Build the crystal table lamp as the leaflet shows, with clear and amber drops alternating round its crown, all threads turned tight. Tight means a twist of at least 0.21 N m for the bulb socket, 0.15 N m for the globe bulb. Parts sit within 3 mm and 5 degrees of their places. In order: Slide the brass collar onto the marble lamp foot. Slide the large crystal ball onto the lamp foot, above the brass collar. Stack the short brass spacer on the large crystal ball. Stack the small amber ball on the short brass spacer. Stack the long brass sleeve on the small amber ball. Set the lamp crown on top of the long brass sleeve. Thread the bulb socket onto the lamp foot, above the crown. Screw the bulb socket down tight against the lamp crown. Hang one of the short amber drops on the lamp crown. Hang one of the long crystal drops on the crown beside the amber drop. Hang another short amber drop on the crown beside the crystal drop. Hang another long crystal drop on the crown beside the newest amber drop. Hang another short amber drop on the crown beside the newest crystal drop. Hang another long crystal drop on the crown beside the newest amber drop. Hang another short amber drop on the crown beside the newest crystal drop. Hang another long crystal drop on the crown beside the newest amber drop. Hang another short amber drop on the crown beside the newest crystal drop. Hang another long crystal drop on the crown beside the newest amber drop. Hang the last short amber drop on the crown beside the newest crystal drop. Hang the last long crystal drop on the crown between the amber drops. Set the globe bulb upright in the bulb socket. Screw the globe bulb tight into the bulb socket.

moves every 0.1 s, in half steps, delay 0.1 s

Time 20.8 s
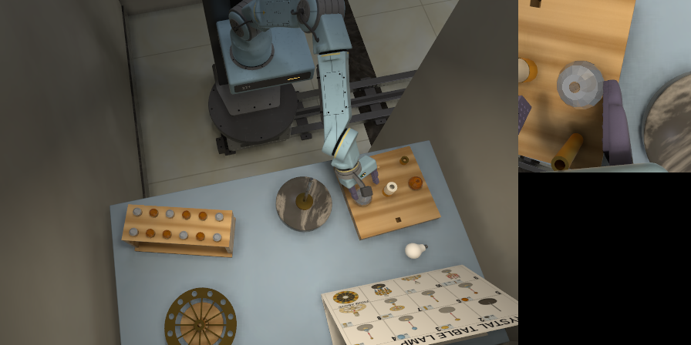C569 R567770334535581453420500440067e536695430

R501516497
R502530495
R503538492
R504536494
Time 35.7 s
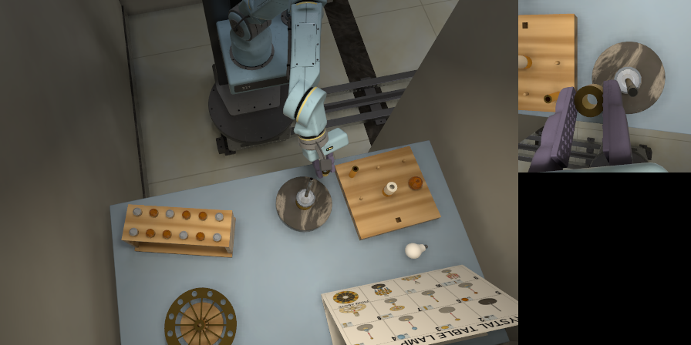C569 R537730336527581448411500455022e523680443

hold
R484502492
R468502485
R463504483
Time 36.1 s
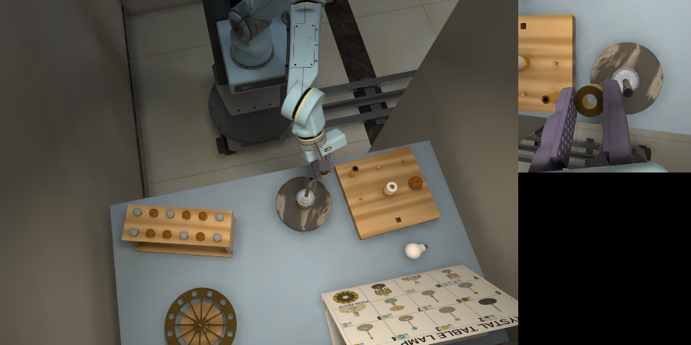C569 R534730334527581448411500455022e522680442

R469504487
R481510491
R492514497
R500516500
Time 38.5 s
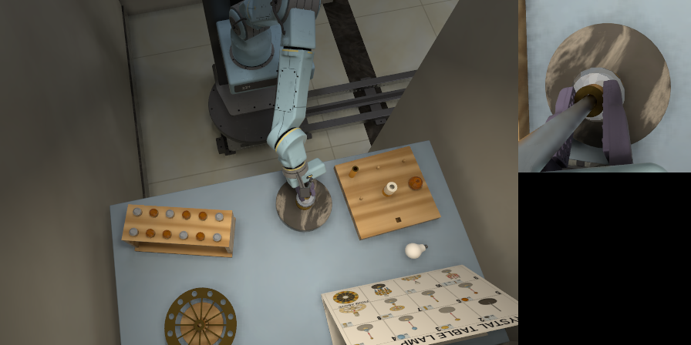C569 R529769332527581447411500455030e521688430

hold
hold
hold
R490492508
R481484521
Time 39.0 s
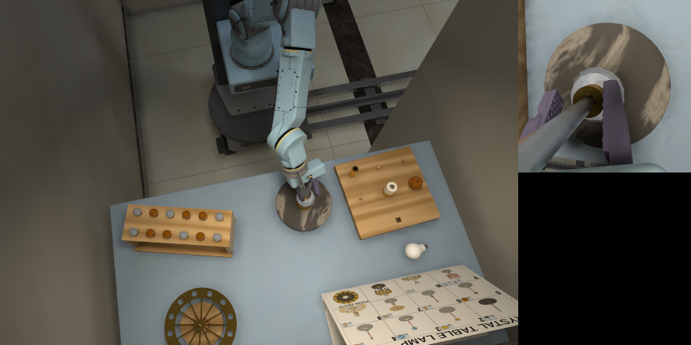C569 R529768333527581448411500455037e521687430

R475472539
R480466556500500500517
R502462568
R531464569500498500500
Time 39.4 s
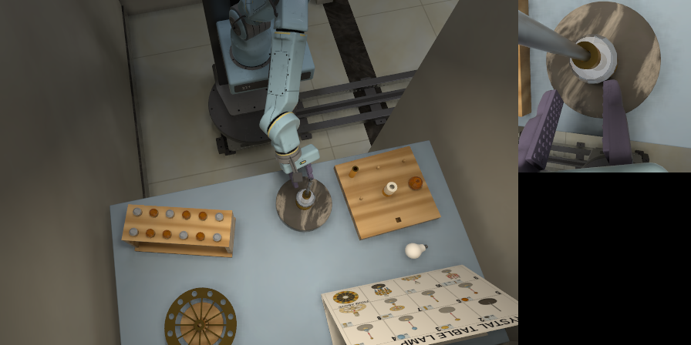C569 R525761344527581447411500455045e516679441

R563476554501496502500
R590490534503494501500
R606504515502492499500
R604508505500492500500
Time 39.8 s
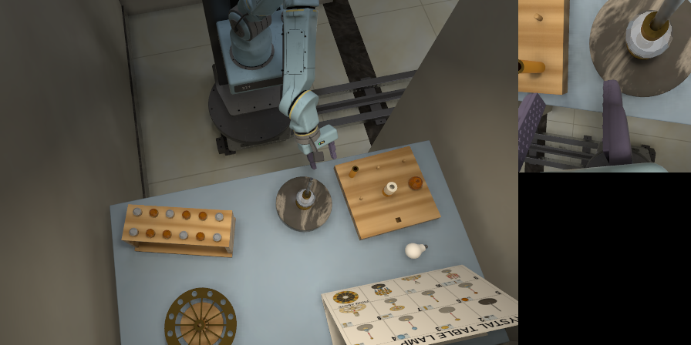C569 R543758353529581449413500451054e523677449

R603510498500494500500
R604512494500494500500
R602516490500492500500
R602518490500492500500
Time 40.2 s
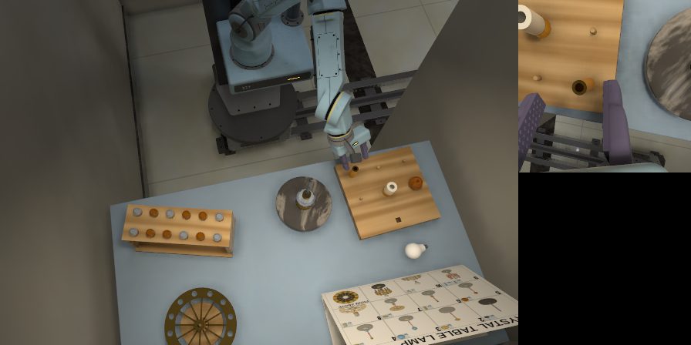C569 R566761352531581451415500447054e535683448

R601522488500492500500
R601524488498492501500
R599528487497494499500
R597530488499494498500
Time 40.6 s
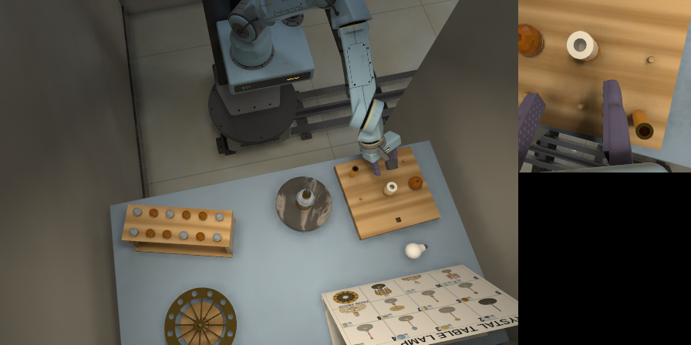C569 R588766349534581452418500442054e549694445

R592532486
R587532486500498500500
R570526491
R547518493
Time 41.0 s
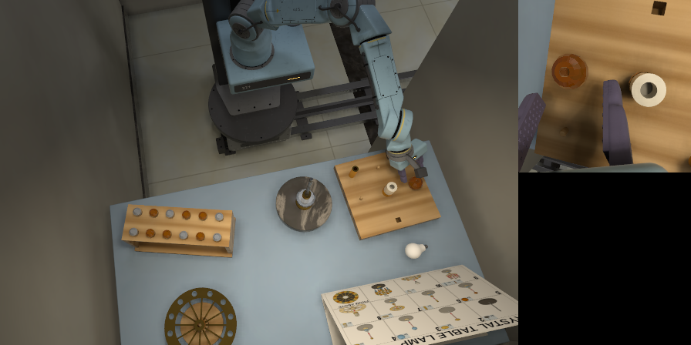C569 R607773347535581453419500441054e560707442

R522508495
hold
hold
hold
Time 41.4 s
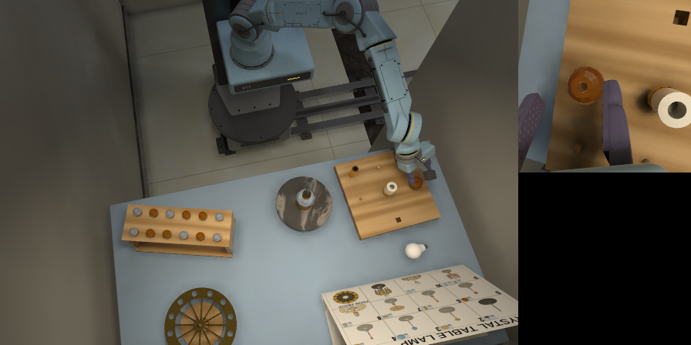C569 R610774346535581453419500441054e561709441

R501518497
R503536497500498500500
R504542494
R504536494
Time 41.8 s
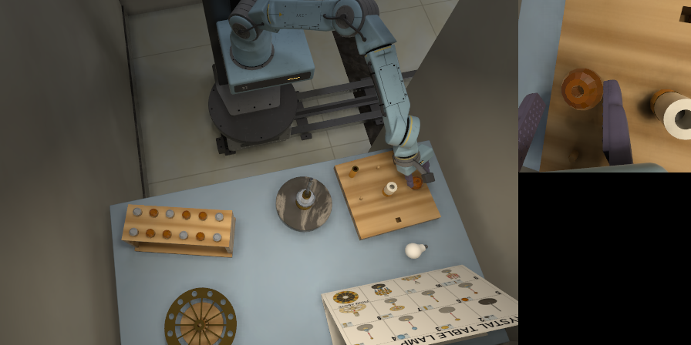C569 R610780345535581453420500440054e562712439

R505534496
R504530494
R506516498
R508506503
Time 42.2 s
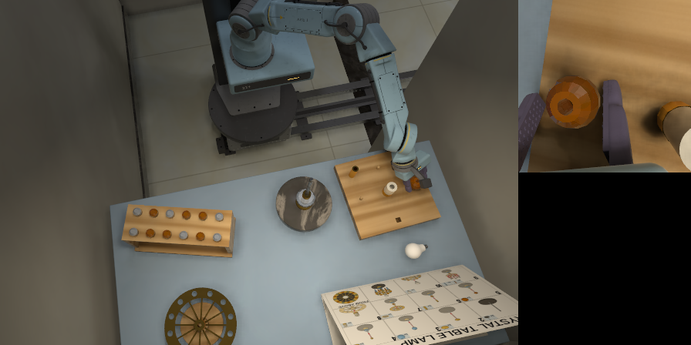C569 R611786344535581453420500440054e563716438

R507500506
hold
hold
R500500500500500500460
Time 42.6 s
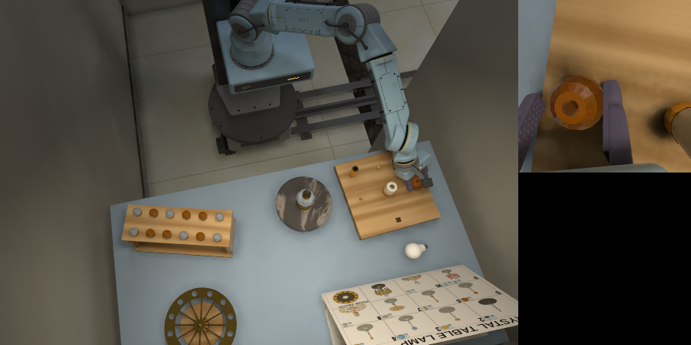C569 R612786345535581453420500440054e564716438

R500500500500500500460
R500500500500500500460
R500500500500500500460
R500500500500500500490
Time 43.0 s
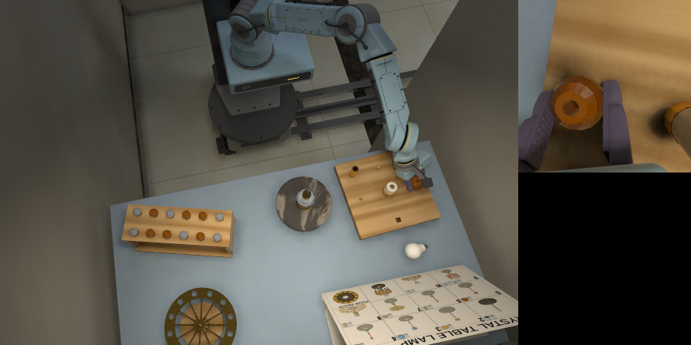C569 R612786345535581453420500440040e564716438

R500500500500500500490
R500500500500500500490
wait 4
R499484498
R497466499
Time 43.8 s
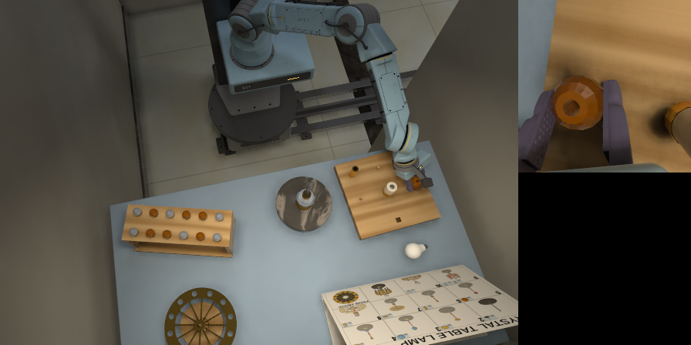C569 R612786345535581453420500440039e563715438

R489450500499502498500
R476442499500504500500
R454434498500504500500
R435430494500506500500
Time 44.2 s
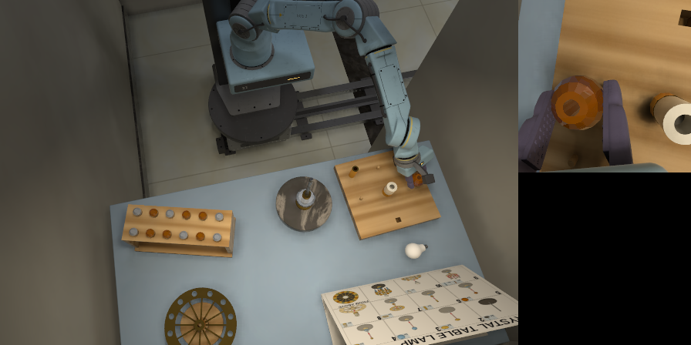C569 R608775345535581452419500441039e560708441

R420432494500506500500
R419438497500506500500
R414442497500506500500
R412444497503506501500
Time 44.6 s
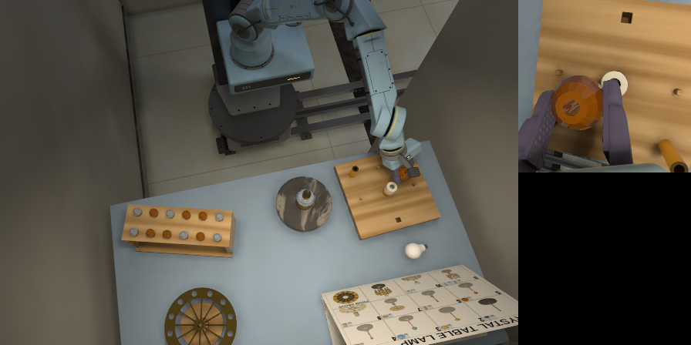C569 R591760344533580451417500445039e550696444

R413446499503506501500
R416446500500506500500
R411444500500508500500
R410446498500506500500
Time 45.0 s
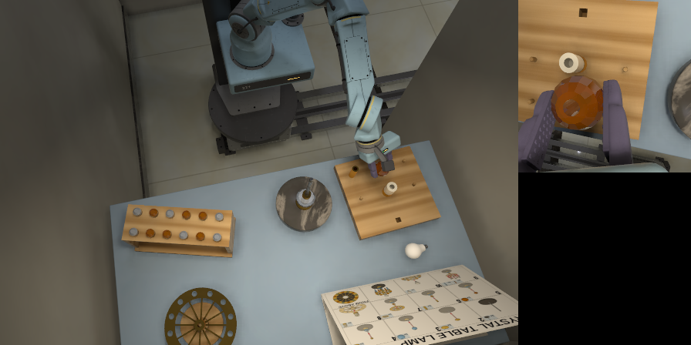C569 R572748343531581450414500449039e539686447

R412450497500506500500
R411452494500506500500
R410456492500506500500
R406458487500506500500
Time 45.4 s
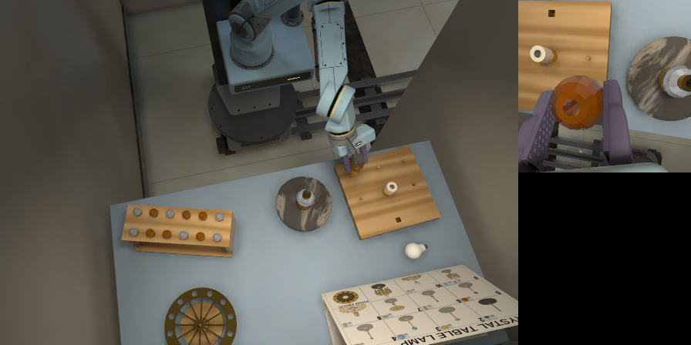C569 R552737343528581448412500452039e529680448

R410464485500504500500
R415470483
R433480484
R454488489
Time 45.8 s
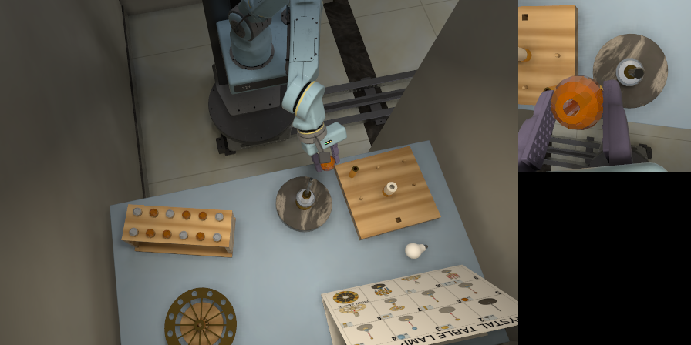C569 R533730339527581447411500455039e521678446

R478494494
R493496499
hold
hold
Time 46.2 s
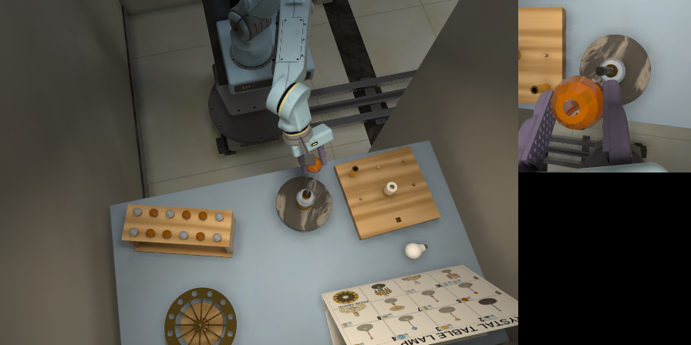C569 R528729338527581447411500455039e520678445

R498502486
R496504474
R496506469
R496504476
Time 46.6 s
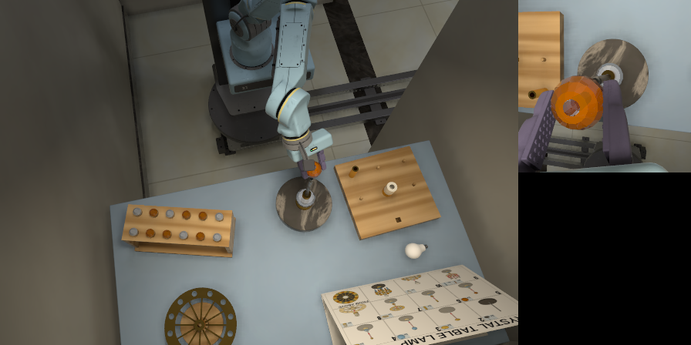C569 R528729334527581447411500455039e520680441

R498508484500500500500
R500514494
R502516499
R501518502
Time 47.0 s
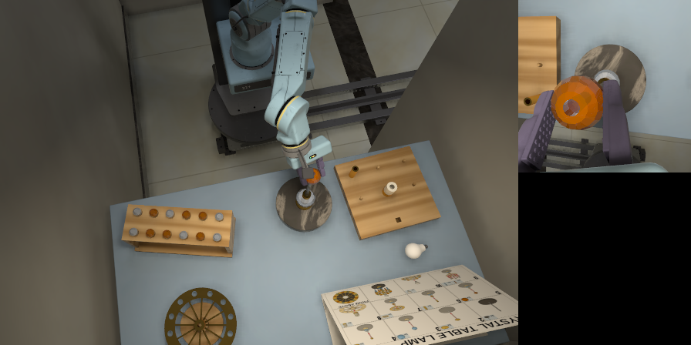C569 R528732331527581447411500455039e521682439

R501518502
R500514500
R500508500
hold
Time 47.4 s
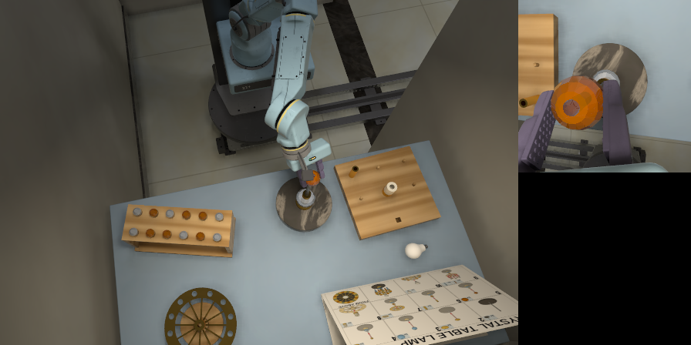C569 R527735331527581447411500455039e521682438

hold
hold
R500518500
R500540500
R500568500
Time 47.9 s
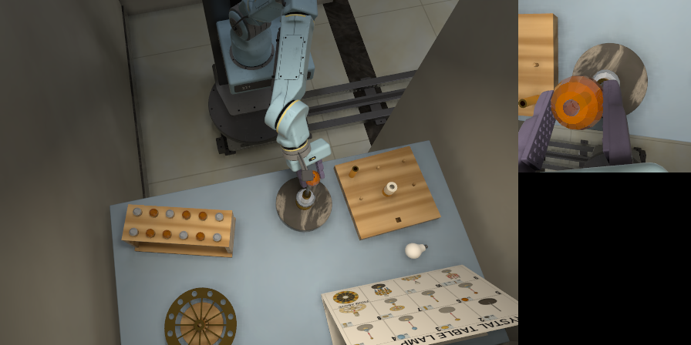C569 R527736332528580446411500455039e521682438

R502582499
R499572503
R500574500
R500562500
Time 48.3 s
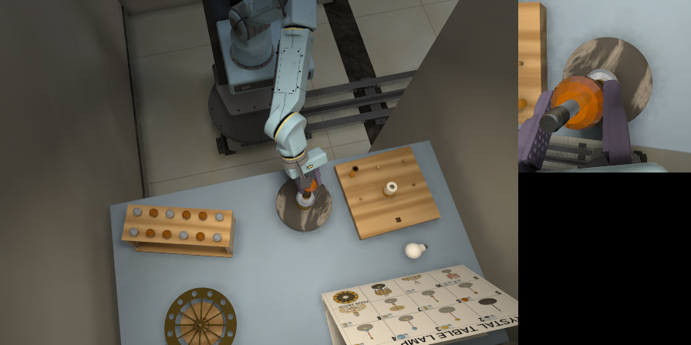C569 R528753332527581447411500455039e522685434

R500546500
R500534500
R501524502
R499512503
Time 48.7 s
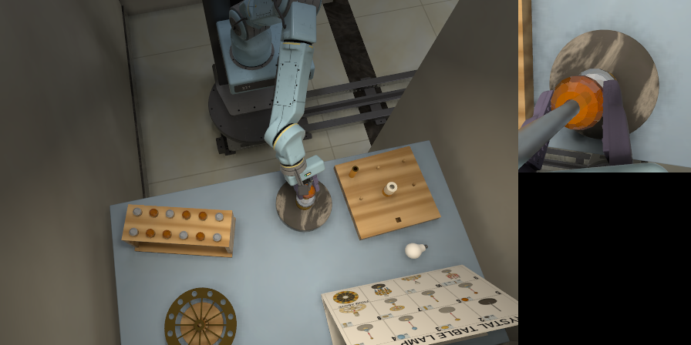C569 R528763331527581447411500455039e522687431

R500504500500500500514
hold
hold
hold
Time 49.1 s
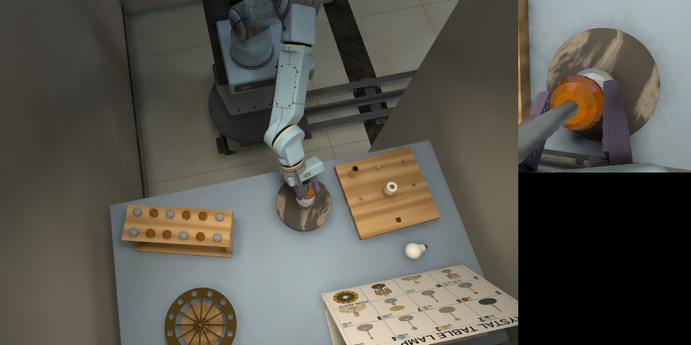C569 R527764332527581447411500455053e522687431

hold
hold
R491492510
R479484524
R472472542
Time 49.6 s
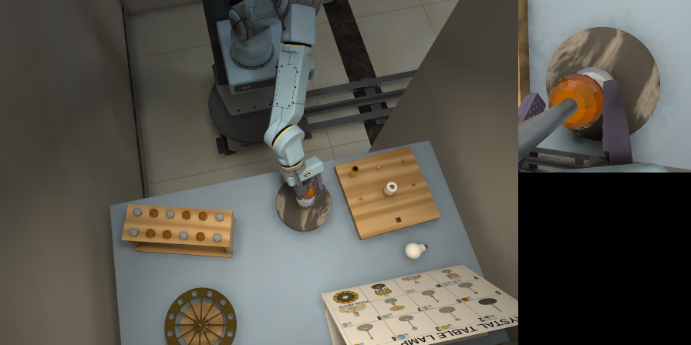C569 R526763333527581447411500455054e520685433

R476466557500498500478
R508470570502492499500
R540484576502488499500
R574504563501486502500
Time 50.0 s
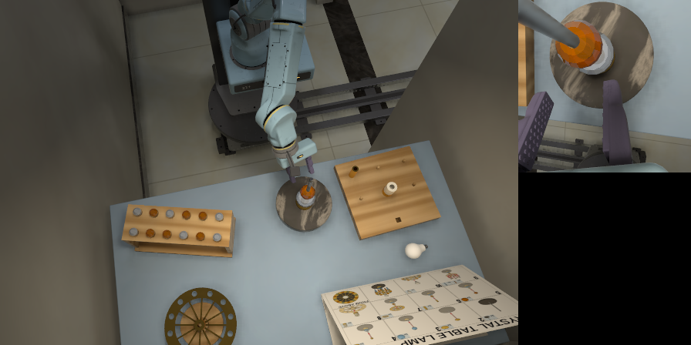C569 R525757346529581449413500451033e516676446

R594518543501484502500
R604532522502484499500
R602536510502486499500
R598538503500486500500
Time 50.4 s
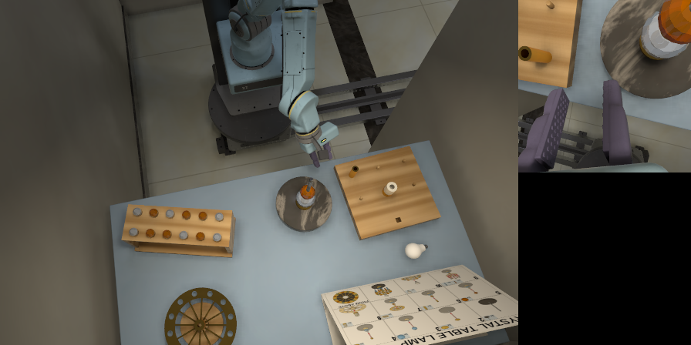C569 R545761355534581453419500442032e523678447

R596536501499486498500
R574530502499488498500
R551520503500492500500
R525508503500496500500
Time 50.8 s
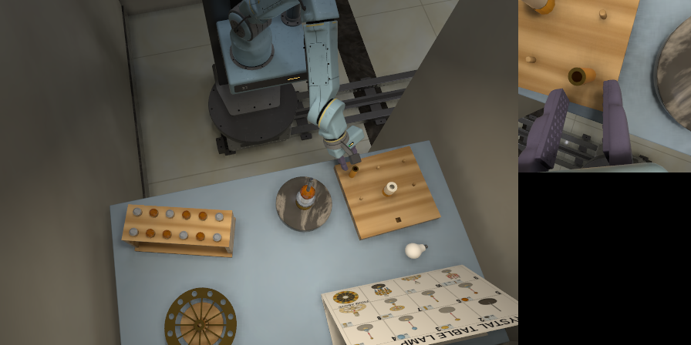C569 R564768355539581456425501434032e530683444

R509502501
hold
hold
R499516498
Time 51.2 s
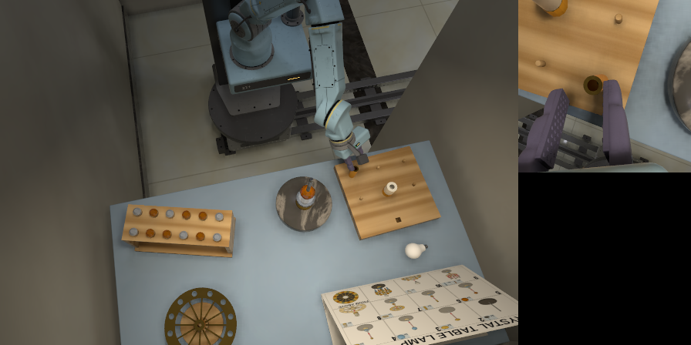C569 R566769355539581456425501434032e530683444

R502532495
R504540494
R505536496
R503534497
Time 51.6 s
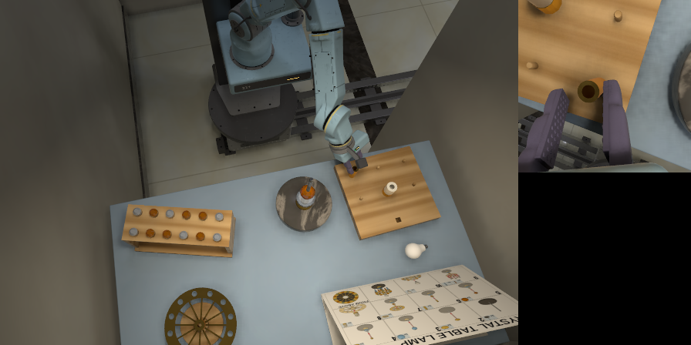C569 R566776355539581456425501434032e531686439

R505532496
R505530496
R503526497
R504514500
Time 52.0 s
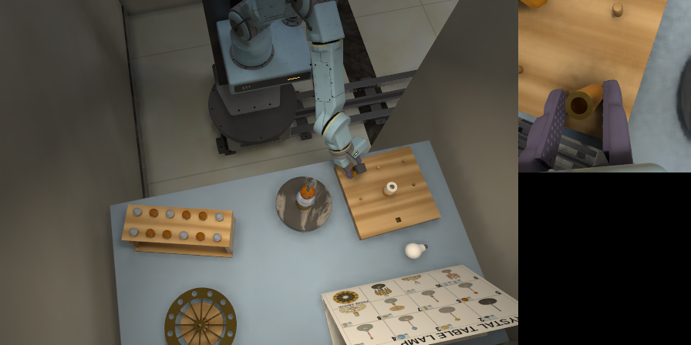C569 R567783354539581456425500434032e532689435

R506504504
R507500506
hold
hold
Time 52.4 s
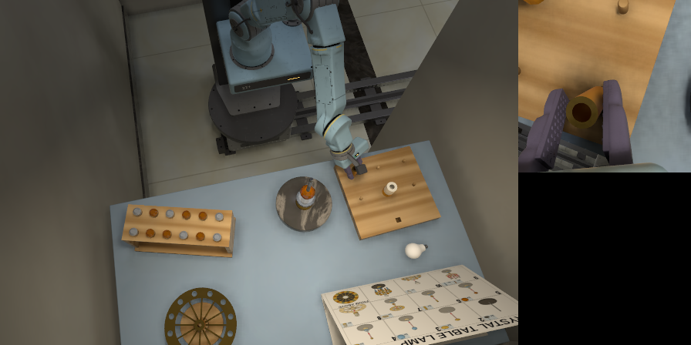C569 R568784354539581456425501434032e532689435

R500500500498500501468
hold
hold
hold
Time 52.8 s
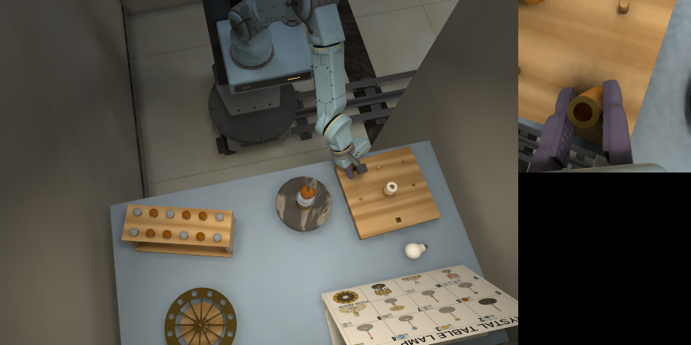C569 R568784354539581456425500434018e532689435

hold
hold
hold
hold
R500486500
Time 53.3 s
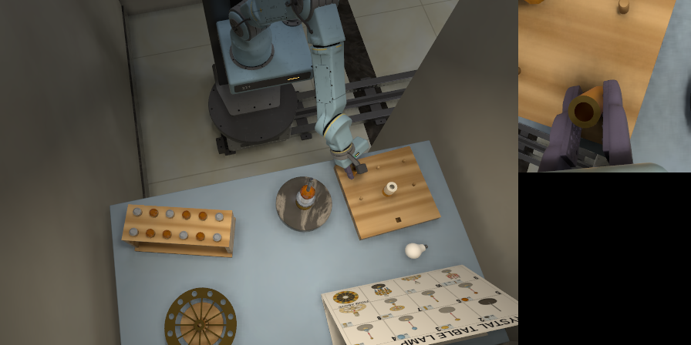C569 R568784354539581456425500434017e532689435

R497468499
R492452497500502500500
R485440491500504500500
R474426485500506500500
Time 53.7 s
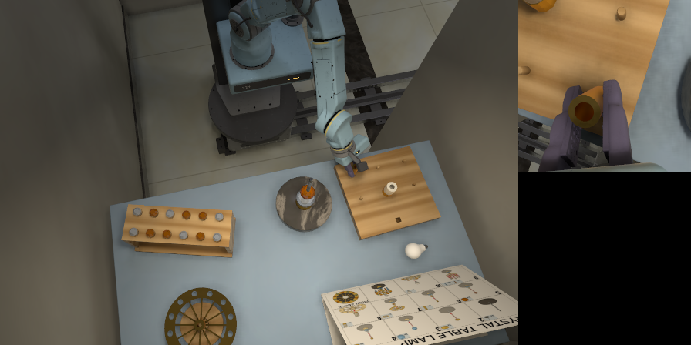C569 R567776354539581455425500434017e532686440

R463418479500508500500
R457416475500508500500
R452416472500508500500
R449418471500508500500
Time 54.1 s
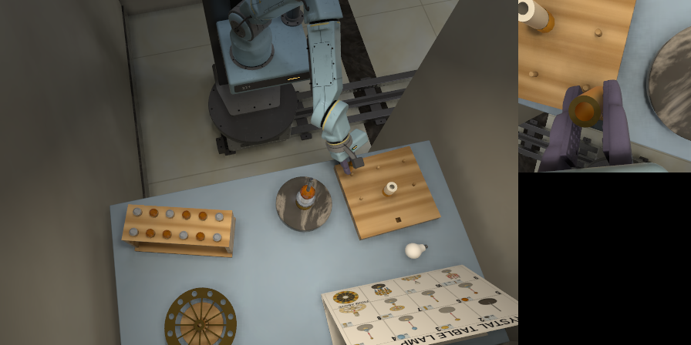C569 R559758349536581453421500439017e529681445

R448420469500508500500
R448422469500506500500
R447424470500506500500
R447426470500508500500
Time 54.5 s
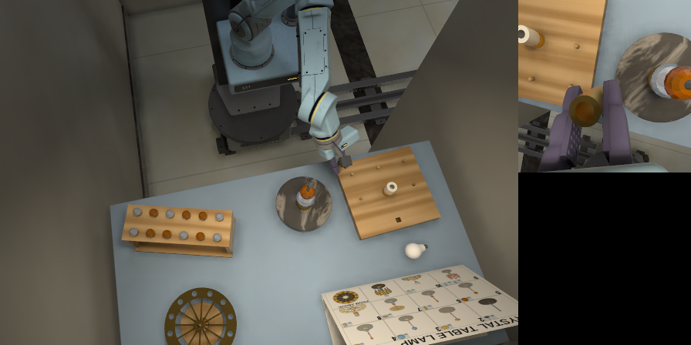C569 R547741342534581452418500443017e524679445

R451432470500508500500
R462446477500506500500
R474464485
R486482493
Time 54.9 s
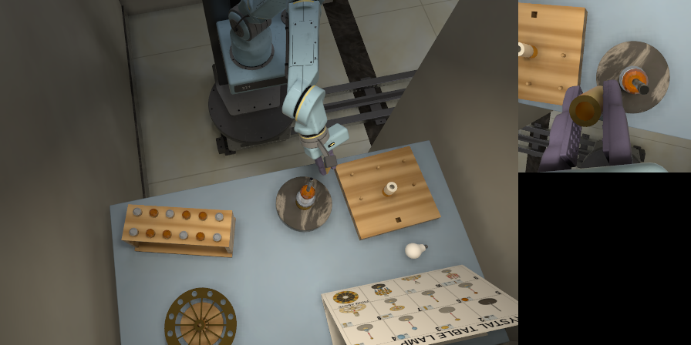C569 R538727337532581450415500447017e521679443

R497494497
hold
R500500500500502500500
hold
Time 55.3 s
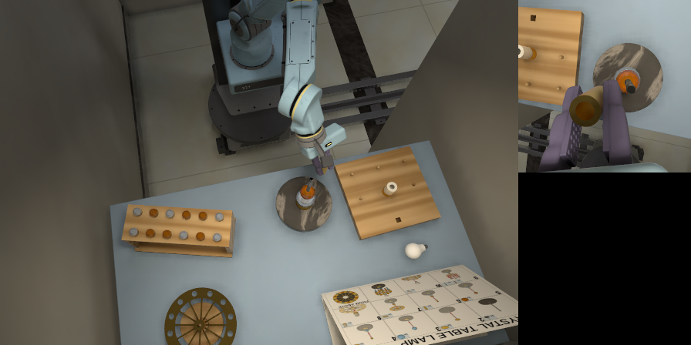C569 R537726336531581450415500447017e521679443

hold
R486502493
R474502485
R470504480
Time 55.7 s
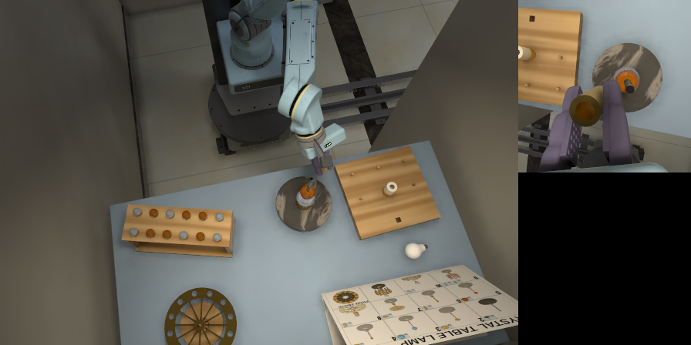C569 R535726335531581450415500448017e520680441

R474504485
R483510490
R494514496
R502518499
